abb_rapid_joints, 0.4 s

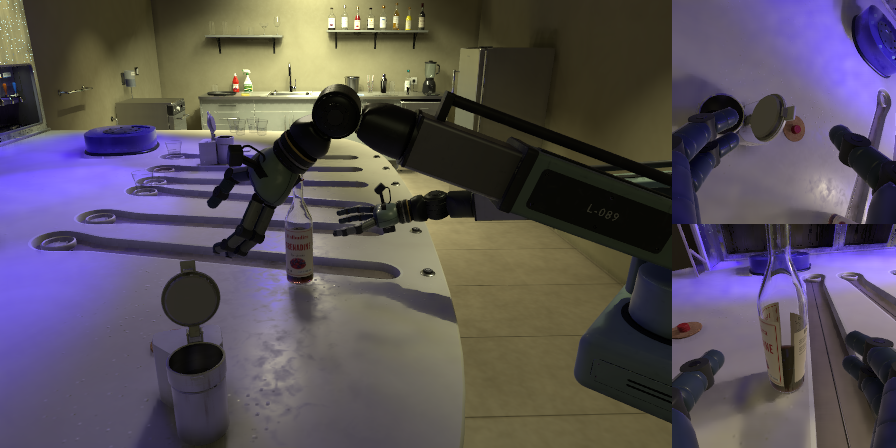R joints -13 79 157 81 -23 3, 788 106 1042, 77 59 -24, 61 -79 0, 103, tips 0 -61 145, 12 60 147, -12 59 147. L joints 41 109 119 7 -64 124, 586 595 1224, 61 38 -69, 79 -37 49, 78, tips 0 48 146, 12 -47 146, -12 -47 147. Torso joints 707. Camera -15 989 1477, 64 -69 -34, -73 -68 0
T_ROB_R: MoveAbsJ [-13.5,78.6,156.6,81.2,-23.4,3.4], vmax, fine, tool0;
T_ROB_R: g_MoveTo 103.2;
T_ROB_R: Set_thumb [0.0,-60.8,145.3];
T_ROB_R: Set_index [11.5,59.7,146.9];
T_ROB_R: Set_middle [-11.5,59.4,147.1];
T_ROB_L: MoveAbsJ [40.5,109.2,119.0,6.7,-63.6,124.3], vmax, fine, tool0;
T_ROB_L: g_MoveTo 77.8;
T_ROB_L: Set_thumb [0.0,48.1,145.7];
T_ROB_L: Set_index [11.5,-46.6,146.4];
T_ROB_L: Set_middle [-11.5,-47.1,146.8];
Set_torso [706.6];

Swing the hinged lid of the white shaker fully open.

Stop;
